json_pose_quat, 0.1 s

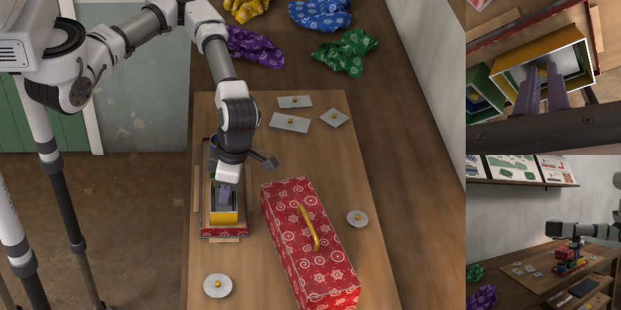R 557 -67 70, -13 -3 -99, -16 -99 5, 10. Base. Camera 553 -949 1037, 2 72 -69, 100 -2 0
{"arm": {"position": [0.557, -0.067, 0.070], "rotation": [0.019, 0.995, -0.080, -0.062], "gripper": 0.010}, "base": [0.000, 0.000, 0.000]}

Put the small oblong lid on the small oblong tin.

{"arm": {"position": [0.558, -0.067, 0.069], "rotation": [0.005, 0.995, -0.078, -0.062], "gripper": 0.000}}
